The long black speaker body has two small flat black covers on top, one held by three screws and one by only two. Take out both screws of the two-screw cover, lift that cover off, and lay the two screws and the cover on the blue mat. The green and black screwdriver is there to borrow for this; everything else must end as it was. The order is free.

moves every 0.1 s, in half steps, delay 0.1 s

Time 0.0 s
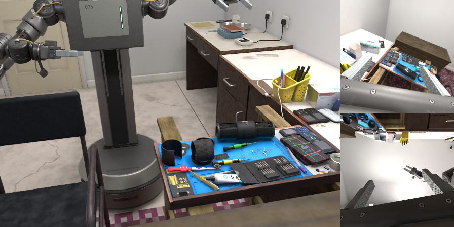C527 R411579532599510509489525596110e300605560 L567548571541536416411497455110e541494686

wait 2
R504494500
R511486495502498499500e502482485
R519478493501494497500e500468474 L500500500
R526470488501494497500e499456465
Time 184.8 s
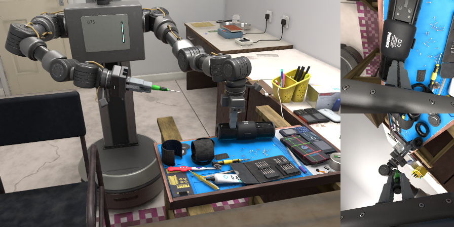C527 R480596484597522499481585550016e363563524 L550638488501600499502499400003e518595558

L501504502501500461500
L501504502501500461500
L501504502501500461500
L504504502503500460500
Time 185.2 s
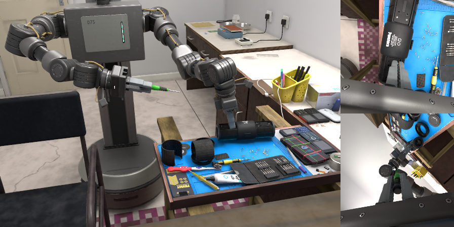C527 R480596484597522499481585550016e363563524 L550638487525597499502499400003e517603560

L504506502503500460500
L504508502502498463500
L502506503502500477500
L502500503
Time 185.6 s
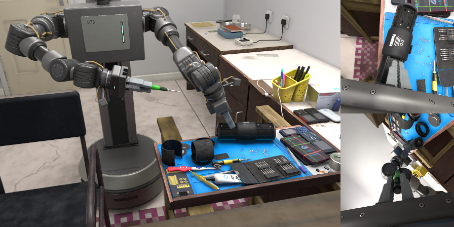C527 R480596484597522499481585550016e363563524 L550637487549587500502499400003e518607562

L504500502502500499500
L503500501
hold
hold
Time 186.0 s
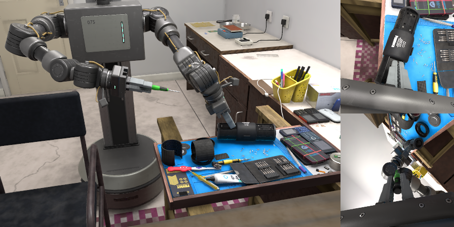C527 R480596484597522499481585550016e363563524 L551637488550587501502500400003e519607563

hold
L500498500
L500494500
L500492500
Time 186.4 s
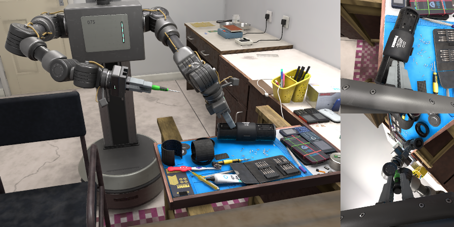C527 R480596484597522499481585550016e363563524 L551637488550587501502500400003e519607563

L500490500
hold
L500496500
hold
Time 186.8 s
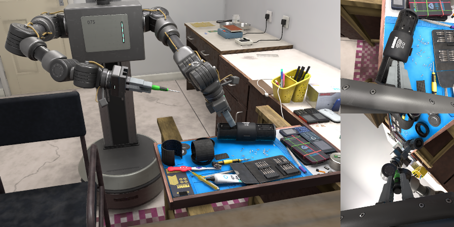C527 R480596484597522499481585550016e363563524 L551636488550587501502500400003e519607563

hold
L500496500500504500500
L500490500500512500500
L499482498500522500500
L497476495500532500500
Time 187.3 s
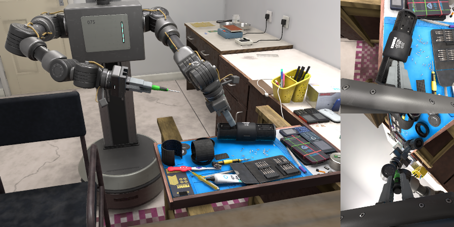C527 R480596484597522499481585550016e363563524 L551635488550587499499500400003e519607563

L490474492500538500500
L479480490500540500500
L466488484500540500500
L454496480500540500500
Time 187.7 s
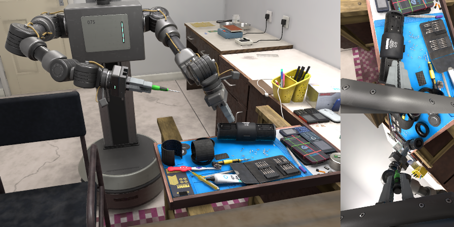C527 R480596484597522499481585550016e363563524 L549630486548587488475500403003e521611566

L448500478500542500500
L445502478499542498500
L448502478500540500500
L445502478500540500500
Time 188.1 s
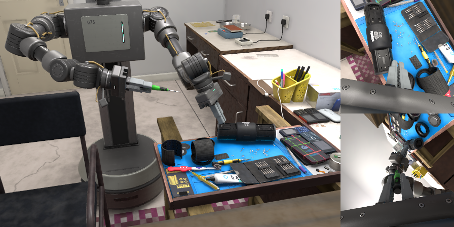C527 R480596484597522499481585550016e363563524 L539630482543586475449500414003e517616566

L445502478500542500500
L445502478500542500500
L447500480498542501500
L444502479498540501500
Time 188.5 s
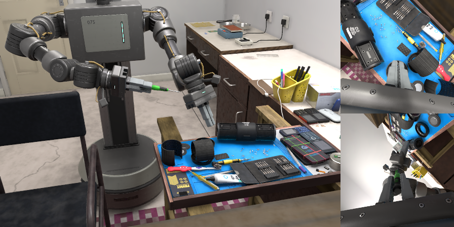C527 R480596484597522499481585550016e363563524 L529630478535586464427500431003e510619566

L445504481500540500500
L447506480500540500500
L456518483500534500500
L461534487499526498500
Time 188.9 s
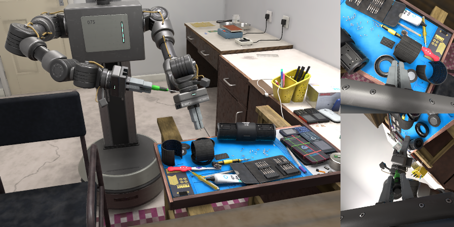C527 R480597484597523498481585550016e363563524 L519631473523587455411499454003e503622565

L475556495500514496500
L486574497
L497574499
L503562501
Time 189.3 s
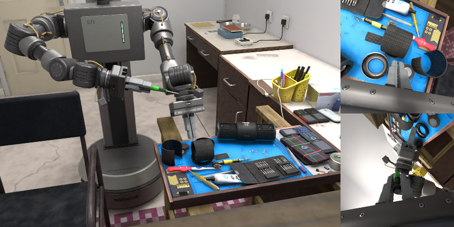C527 R480596484597523498481585550016e363562524 L513641472517587453406499466003e500626567

L500540500
L500526500
L500514500e496508505
L501510502
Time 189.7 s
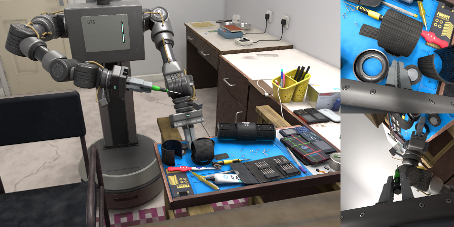C527 R480596484597522499481585550016e363563524 L513650471517586453406500465003e502628570

L498504501
hold
hold
hold
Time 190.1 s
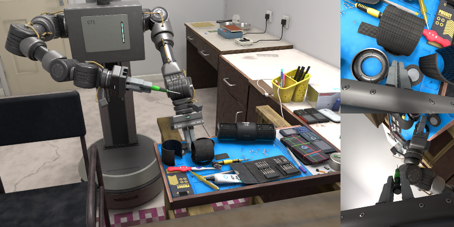C527 R480596484597522499481585550016e363563524 L513651472517586453406500465003e501629570

R488496500 L500500500500500500510
R472490501 L500500500500500500507
R449482502
R430474502
R416470502 L500496500
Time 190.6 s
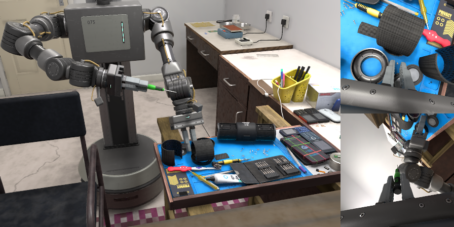C527 R475595484597522498482585550016e358561524 L513651471517586453406500465010e501629570

R407466503 L500490500
R402464503 L500482500500498500500
R402464503 L499474503501494502500
R407468503 L499466503503484505500
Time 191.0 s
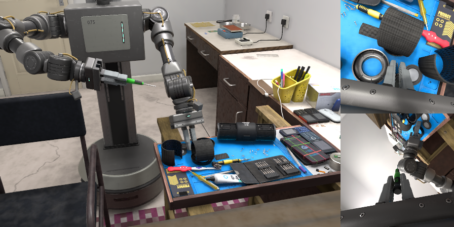C527 R458588484597522498482585550016e341555525 L513650471517587453406500465009e501629570

R418472502 L499460503505476508500
R439478501 L499458503508470512500
R459486503 L502456503509466513500
R481492500 L500456504509464513500
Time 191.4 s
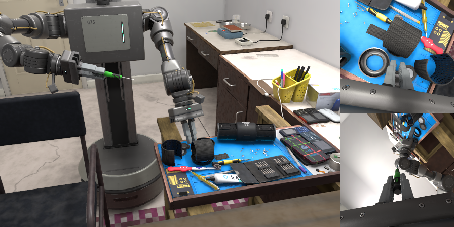C527 R441583485597522498482585550016e327550529 L513642472519589458413496452009e500624566

L502456506509464513500
L503458505509462513500
L509462506510462512500
L518472513510464512500
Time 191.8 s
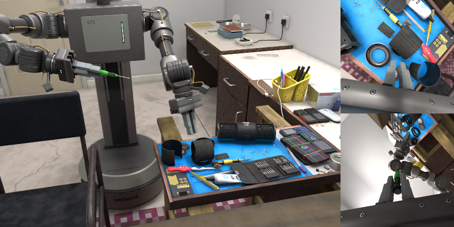C527 R439582485597522499481585550016e325550530 L514634473520593468428492431009e500616561

L529480519509464513500
L539492525509464513500
L548496526509464513500
L549498528509464513500
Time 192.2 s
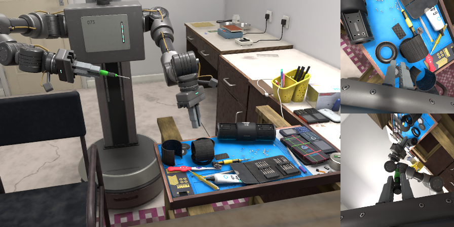C527 R439582485597522499481585550016e325550530 L519630476518596479448491415009e502610558

R498500501 L548498526509464513500
L546496528509462513500
L546498528509464513500
L547498529508464512500
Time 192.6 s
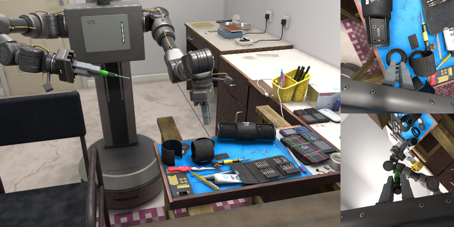C527 R439582485597522499481585550016e324550530 L528629482512599489472492404009e507607558

L548498526509464513500
L545500526509464513500
L542502525508466512500
L532510520507474507500
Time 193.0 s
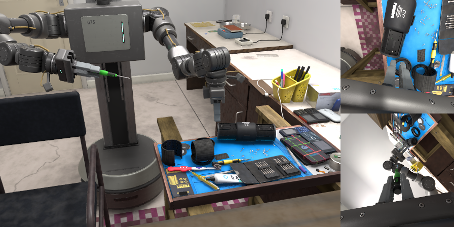C527 R439582485597522499481585550016e324550530 L537629487505600496497496400009e512603558

L523514514506482506500
L512518507
R500500500 L507516503501496502500
L501510502
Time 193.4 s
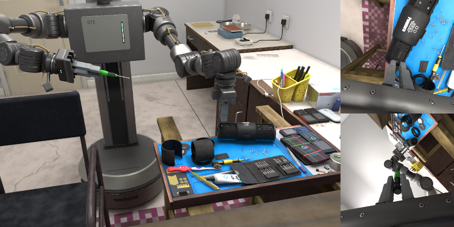C527 R439582485597522499481585550016e324550530 L542632490500600500511500401009e515601558

L500504500
hold
hold
hold
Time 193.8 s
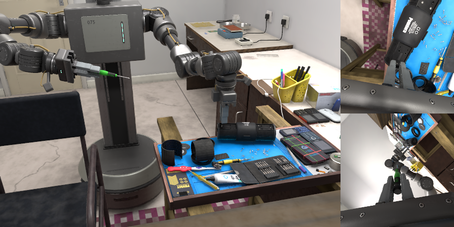C527 R439582485597522499481585550016e324550530 L542633490500600501511501401009e515602559

hold
hold
hold
hold
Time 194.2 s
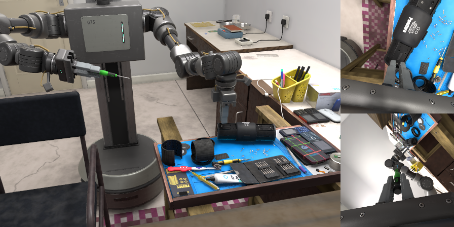C527 R439582485597522499481585550016e324550530 L542633490500600500511500401009e515602559

hold
hold
hold
hold
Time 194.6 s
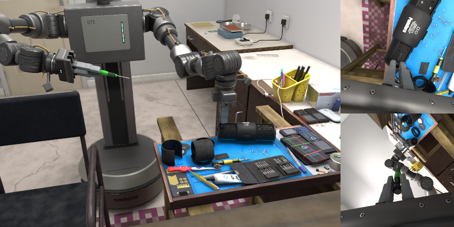C527 R439582485597522499481585550016e324550530 L542633490500600500511500401009e515602559

hold
hold
hold
hold
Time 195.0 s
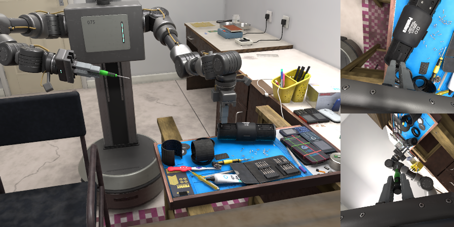C527 R439582485597522499481585550016e324550530 L542633490500600500511500401009e515602559

hold
hold
hold
hold
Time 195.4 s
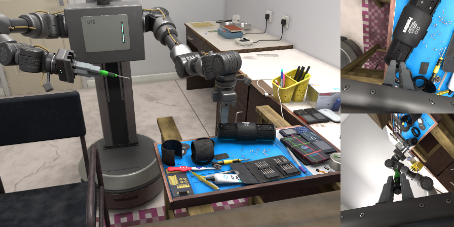C527 R439582485597522499481585550016e324550530 L542633490500600500511500401009e515602559

hold
hold
hold
hold
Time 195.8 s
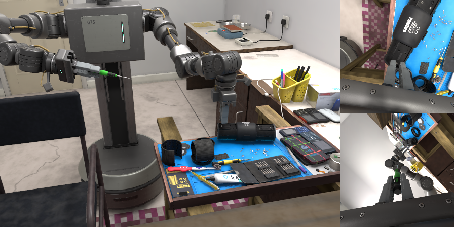C527 R439582485597522499481585550016e324550530 L542633490500600500511500401009e515602559

hold
hold
hold
hold
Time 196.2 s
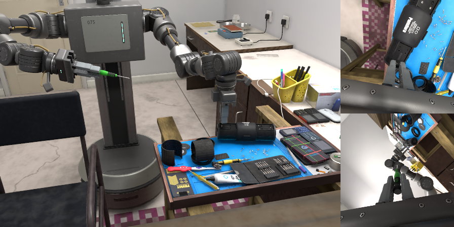C527 R439582485597522499481585550016e324550530 L542633490500600500511500401009e515602559

hold
hold
hold
hold
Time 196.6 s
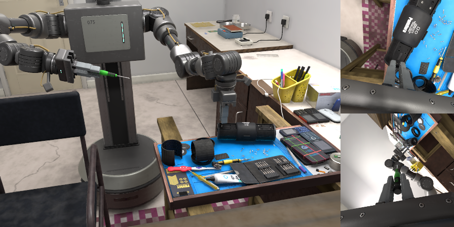C527 R439582485597522499481585550016e324550530 L542633490500600500511500401009e515602559

hold
hold
hold
hold
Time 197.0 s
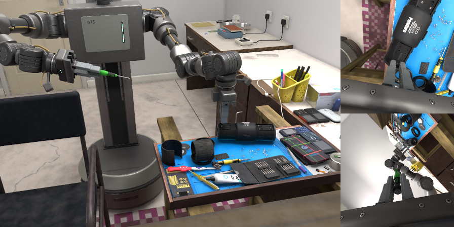C527 R439582485597522499481585550016e324550530 L542633490500600500511500401009e515602559

hold
hold
hold
hold
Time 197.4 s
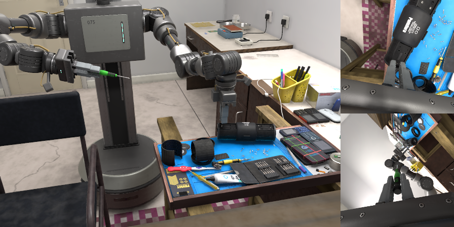C527 R439582485597522499481585550016e324550530 L542633490500600500511500401009e515602559

hold
hold
hold
hold
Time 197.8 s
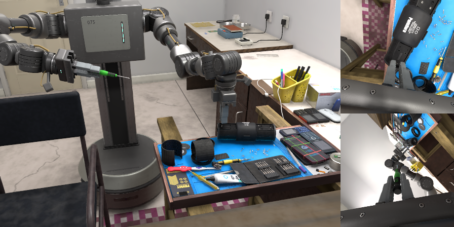C527 R439582485597522499481585550016e324550530 L542633490500600500511500401009e515602559

hold
hold
hold
hold
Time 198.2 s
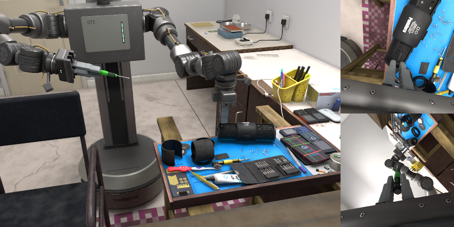C527 R439582485597522499481585550016e324550530 L542633490500600500511500401009e515602559

hold
hold
hold
hold
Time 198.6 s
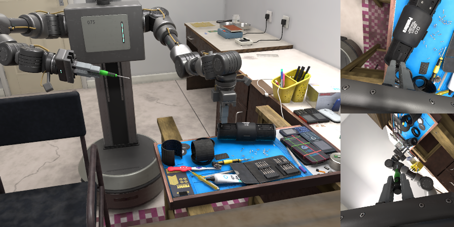C527 R439582485597522499481585550016e324550530 L542633490500600500511500401009e515602559

hold
hold
hold
hold
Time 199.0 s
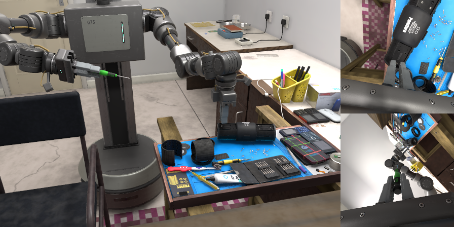C527 R439582485597522499481585550016e324550530 L542633490500600500511500401009e515602559

hold
hold
hold
hold
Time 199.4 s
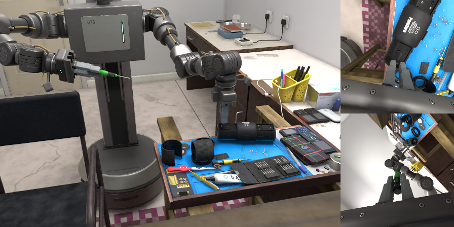C527 R439582485597522499481585550016e324550530 L542633490500600500511500401009e515602559

hold
hold
hold
hold
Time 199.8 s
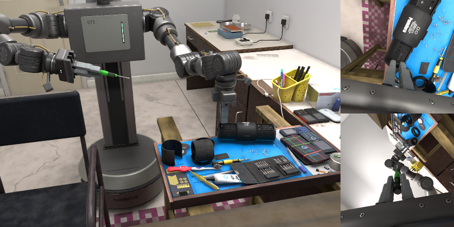C527 R439582485597522499481585550016e324550530 L542633490500600500511500401009e515602559

hold
hold
hold
hold
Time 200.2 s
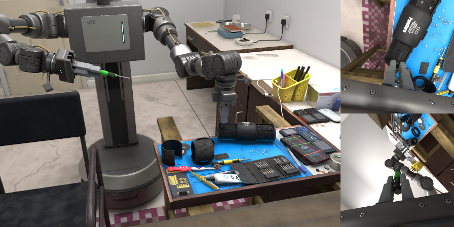C527 R439582485597522499481585550016e324550530 L542633490500600500511500401009e515602559

hold
hold
hold
hold
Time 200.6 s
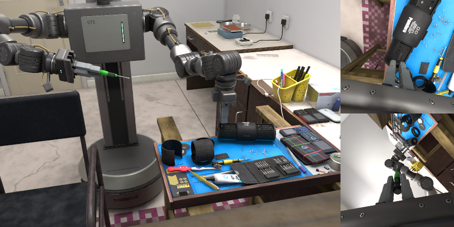C527 R439582485597522499481585550016e324550530 L542633490500600500511500401009e515602559

hold
hold
hold
hold
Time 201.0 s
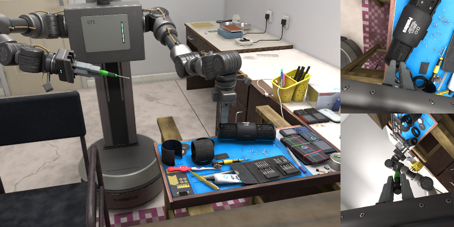C527 R439582485597522499481585550016e324550530 L542633490500600500511500401009e515602559

hold
hold
hold
hold
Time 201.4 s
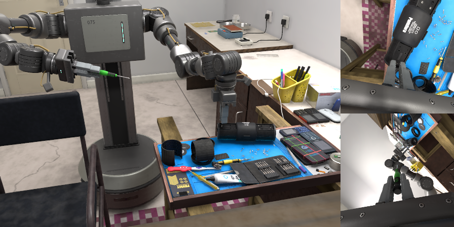C527 R439582485597522499481585550016e324550530 L542633490500600500511500401009e515602559

hold
hold
L500502500
L500508500
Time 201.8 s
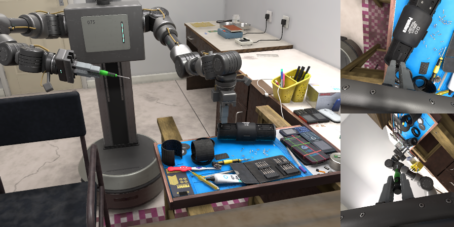C527 R439582485597522499481585550016e324550530 L542633490500600500511500401009e515602559

L500512500
L500516500
L502516499
L500514500
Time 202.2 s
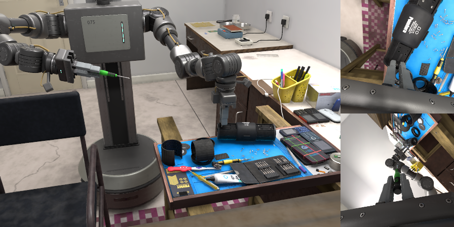C527 R439582485597522499481585550016e324550530 L543635490500600500511500401009e515603559

L500508500
L500504500
L500504500500500500491
hold
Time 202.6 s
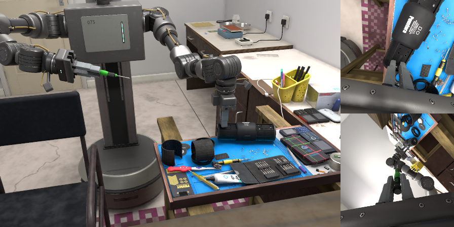C527 R439582485597522499481585550016e324550530 L543637490500600500511500401010e515603559

hold
hold
hold
hold
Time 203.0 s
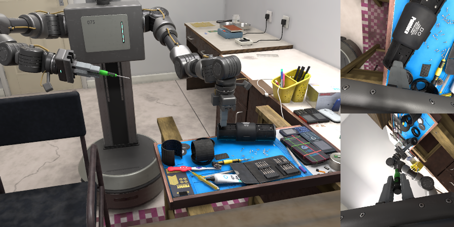C527 R438582485597522499481585550016e324550530 L542637490500600500511500401000e514603559

hold
hold
hold
hold
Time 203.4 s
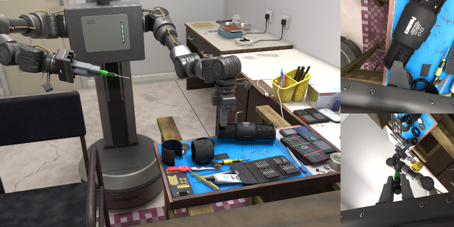C527 R438582485597522499481585550016e324550530 L542637490500600500511500401000e514603559

hold
hold
hold
hold
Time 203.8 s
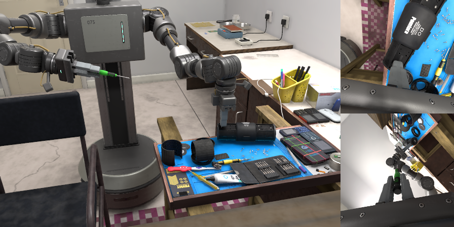C527 R438582485597522499481585550016e324550530 L542637490500600500511500401000e515603559

hold
hold
hold
hold
